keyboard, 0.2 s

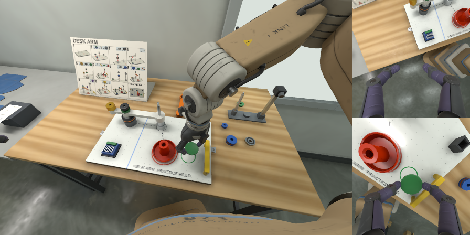R 56 419 224, 0 100 3, 88 -1 48, 44, tips 0 -30 146, 0 31 146. L -420 244 168, 13 95 27, 89 0 -45, 50, tips 0 34 146, 0 -33 147. Base. Head -13 49. Camera 1322, 0 75 66, 100 0 0

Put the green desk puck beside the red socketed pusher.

R> a6 f22 s1 k1 q10 l1 x15 L> x1
